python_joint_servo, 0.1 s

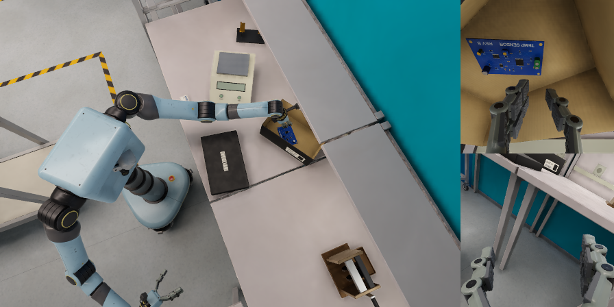R joints 12 39 65 -61 83 -127, 473 -353 769, 35 91 -21, 87 -23 43, 104. L joints 64 28 43 5 -80 -161, 685 585 879, 33 30 -90, -65 76 1, 25. Torso joints 364. Camera 649 -56 2103, -13 28 -95, 92 40 -1
right.servo_j([0.207, 0.689, 1.132, -1.063, 1.444, -2.212])
right.gripper.move(0.104)
left.servo_j([1.108, 0.480, 0.746, 0.084, -1.388, -2.805])
left.gripper.move(0.025)
torso.move(0.364)

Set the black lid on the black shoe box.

right.servo_j([0.206, 0.689, 1.134, -1.063, 1.443, -2.211])
left.servo_j([1.050, 0.500, 0.971, 0.074, -1.449, -2.759])
